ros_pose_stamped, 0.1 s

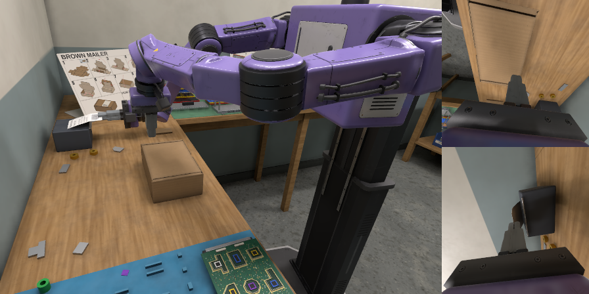R 706 -357 98, 99 14 -1, -1 0 -100, 0. L 535 -76 155, 3 -21 -98, 99 13 0, 0. Base. Camera 530 610 455, -25 -86 -45, -97 24 6
right_pose: {position: {x: 0.7058, y: -0.3568, z: 0.0985}, orientation: {x: -0.535, y: 0.467, z: -0.461, w: 0.532}}
right_gripper: {position: 0.0003}
left_pose: {position: {x: 0.5347, y: -0.0763, z: 0.1552}, orientation: {x: 0.657, y: 0.747, z: -0.069, w: 0.078}}
left_gripper: {position: 0.0000}
base: {forward: 0.0000, left: 0.0000, turn_left: 0.000}

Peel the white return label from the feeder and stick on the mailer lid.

right_pose: {position: {x: 0.6403, y: -0.3218, z: 0.1205}, orientation: {x: -0.540, y: 0.470, z: -0.458, w: 0.527}}
right_gripper: {position: 0.0017}
left_pose: {position: {x: 0.5336, y: -0.0755, z: 0.1559}, orientation: {x: 0.657, y: 0.747, z: -0.069, w: 0.079}}
base: {forward: -0.0002, left: 0.0000, turn_left: 0.000}
